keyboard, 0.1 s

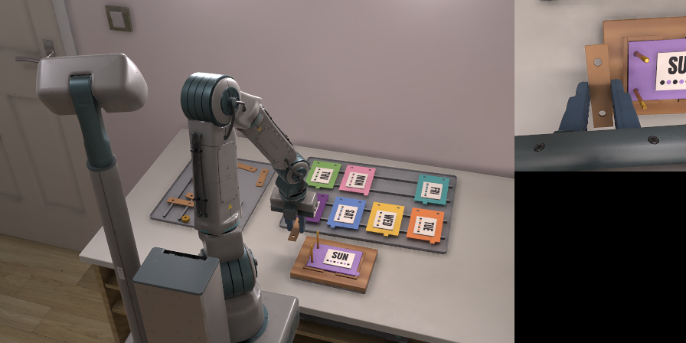R 26 1170 1335, 3 99 14, 95 1 -31, 22. Base. Camera 1285, -4 59 80, 100 6 0

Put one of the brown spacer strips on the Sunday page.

> d1 x3
